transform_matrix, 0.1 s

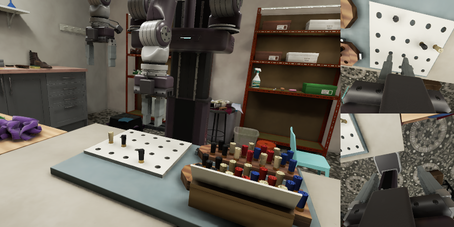R 318 -202 248, 0 0 -100, 0 -100 0, 94. L 450 105 108, 1 1 -100, 1 -100 -1, 25. Base. Camera 915 362 270, -88 -39 -25, -42 91 6
right matrix: 1.000 0.000 -0.002 0.318 0.000 -1.000 -0.001 -0.202 -0.002 0.001 -1.000 0.248; gripper: 0.094
left matrix: 1.000 0.009 0.006 0.450 0.009 -1.000 0.008 0.105 0.006 -0.008 -1.000 0.108; gripper: 0.025
base: 0.000 0.000 0.000

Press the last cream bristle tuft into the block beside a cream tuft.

right matrix: 1.000 0.000 -0.001 0.318 0.000 -1.000 -0.001 -0.202 -0.001 0.001 -1.000 0.248
left matrix: 1.000 0.010 0.007 0.466 0.010 -1.000 0.000 0.053 0.007 0.000 -1.000 0.108
